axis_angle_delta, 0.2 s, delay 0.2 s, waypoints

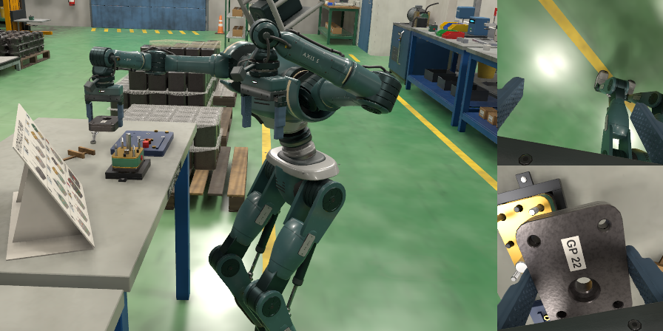R 536 -233 160, 0 0 -100, 87 -50 0, 84. L 352 437 294, -1 1 -100, 12 -99 -1, 110. Base. Camera 970 1476 623, -46 -82 -33, -88 48 3

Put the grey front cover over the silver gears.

right position: -2.6 2.3 0.0; rotation: -0.28 -0.93 0.25 0.1; gripper: 7.4
left position: -0.1 0.0 0.0; rotation: -0.31 -0.95 -0.06 0.1
base: 0.0 0.0 0.0
